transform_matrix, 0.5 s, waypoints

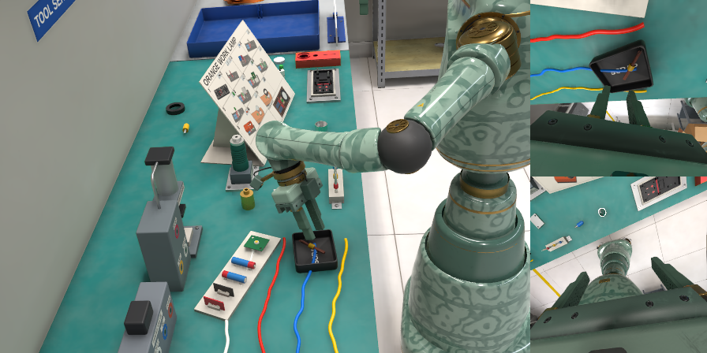R 328 -116 363, 0 0 -100, 0 -100 0, 110. L 378 449 75, -35 20 -91, -34 -94 -8, 30. Base. Camera 157 1402 930, 25 -77 -58, -97 -24 -10
right matrix: 1.000 0.001 -0.002 0.328 0.001 -1.000 0.000 -0.116 -0.002 0.000 -1.000 0.363; gripper: 0.110
left matrix: 0.872 -0.342 -0.351 0.378 -0.285 -0.936 0.204 0.449 -0.398 -0.078 -0.914 0.075; gripper: 0.030
base: 0.000 0.000 0.000

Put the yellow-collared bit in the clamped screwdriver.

right matrix: 1.000 0.001 -0.001 0.328 0.001 -1.000 0.000 -0.117 -0.001 0.000 -1.000 0.363
left matrix: 0.807 -0.542 -0.234 0.377 -0.523 -0.840 0.140 0.382 -0.272 0.009 -0.962 0.127
